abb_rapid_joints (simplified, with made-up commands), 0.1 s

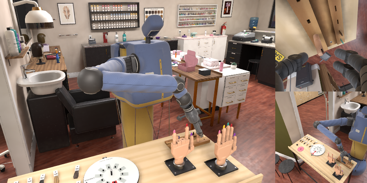R joints 102 43 -104 126 -50 4 27, 624 -6 109, 4 50 -87, -84 48 24, 56, tips 0 -40 177, 15 38 178, -15 39 178. Torso joints 659. Base. Camera 1357 -831 767, -81 45 -36, 50 87 -2
MoveAbsJ [101.6,42.7,-104.2,125.9,-50.1,3.9,27.5], v10, fine, tool0;
g_MoveTo 56.2;
Set_thumb [0.0,-40.1,176.6];
Set_index [15.2,38.4,178.0];
Set_middle [-15.2,38.7,177.8];
Set_torso [659.0];
Set_base [0.0,0.0,0.0];

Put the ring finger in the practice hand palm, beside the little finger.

MoveAbsJ [99.0,42.6,-105.1,125.5,-48.9,1.2,25.6], v200, fine, tool0;
g_MoveTo 56.0;
Set_thumb [0.0,-40.2,176.5];
Set_index [15.2,38.2,177.9];
Set_middle [-15.2,38.8,177.7];
Set_torso [660.2];
Set_base [0.1,0.1,0.0];
